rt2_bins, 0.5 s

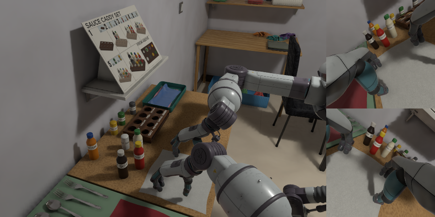R 699 222 40, 0 0 -100, 100 0 0, 74, tips 21 11 153, 30 105 155, 6 106 154. L 701 408 38, 0 -1 -100, -100 -1 0, 74, tips 21 -10 153, 30 -105 154, 6 -105 154. Base. Camera 524 982 768, 30 -79 -53, -94 -35 0

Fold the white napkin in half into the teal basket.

0 128 128 125 128 128 128 95 128 128 128 128 128 128 128 128 128 129 128 126 128 128 128 95 128 128 128 128 128 128 128 128 128 128 128 128
